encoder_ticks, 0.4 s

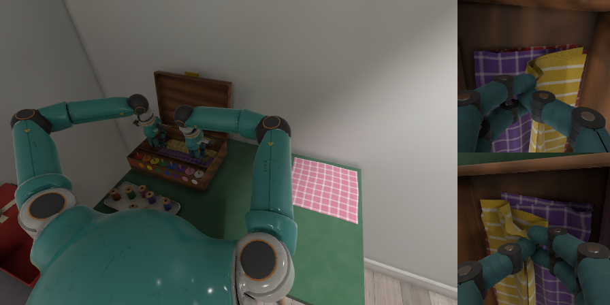R joints 131 30 -87 84 -93 82 91, 554 66 842, 27 -4 -96, -95 14 -27, 0, tips 0 -7 144, 12 2 146, -12 4 146. L joints 120 80 -86 105 -90 71 44, 585 252 846, 27 -4 -96, 95 -14 28, 0, tips 0 -6 141, 12 -6 143, -12 -3 145. Torso joints 334. Base. Camera -78 -223 1479, 71 19 -68, 24 -97 -3
3541,2392,1059,3004,992,2982,3087,0,0,-7,144,12,2,146,-12,4,146,3417,2962,1069,3241,1020,2858,2551,0,0,-6,141,12,-6,143,-12,-3,145,334,0,0,2048

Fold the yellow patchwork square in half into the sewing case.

3536,2392,1062,3001,1000,2982,3083,0,0,16,129,12,-18,135,-12,-17,135,3415,2960,1068,3239,1026,2864,2549,0,0,-22,130,12,5,138,-12,14,135,334,0,0,2048
